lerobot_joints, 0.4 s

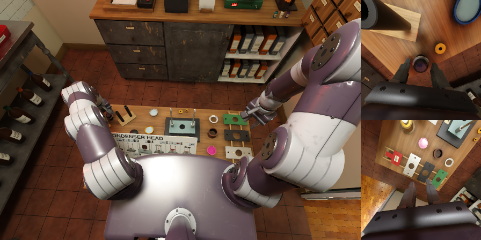R joints 20 9 23 125 0 24 32, 323 -283 312, 0 0 -100, 80 61 0, 29. L joints 36 85 8 50 0 36 11, 467 489 42, 0 0 -100, -74 68 0, 53. Torso joints 833. Base. Head 3 63. Camera 6 5 928, 45 2 -89, 5 -100 0
{"right_j1.pos": 20.2, "right_j2.pos": 8.8, "right_j3.pos": 23.0, "right_j4.pos": 124.5, "right_j5.pos": 0.2, "right_j6.pos": 23.8, "right_j7.pos": 32.3, "right_grip.pos": 31, "left_j1.pos": 36.4, "left_j2.pos": 85.4, "left_j3.pos": 8.1, "left_j4.pos": 50.3, "left_j5.pos": -0.1, "left_j6.pos": 35.9, "left_j7.pos": 11.0, "left_grip.pos": 56, "t1.pos": 832.7, "forward.pos": 0.0, "left.pos": 0.0, "turn_left.pos": 0.0, "pan.pos": 2.9, "tilt.pos": 63.0}

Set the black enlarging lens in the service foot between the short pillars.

{"right_j1.pos": 20.2, "right_j2.pos": 8.8, "right_j3.pos": 23.0, "right_j4.pos": 124.5, "right_j5.pos": 0.2, "right_j6.pos": 23.8, "right_j7.pos": 32.4, "right_grip.pos": 31, "left_j1.pos": 36.4, "left_j2.pos": 85.4, "left_j3.pos": 8.1, "left_j4.pos": 50.2, "left_j5.pos": 0.0, "left_j6.pos": 35.8, "left_j7.pos": 11.0, "left_grip.pos": 14, "t1.pos": 832.7, "forward.pos": -0.1, "left.pos": 0.0, "turn_left.pos": 0.0, "pan.pos": 2.9, "tilt.pos": 62.9}
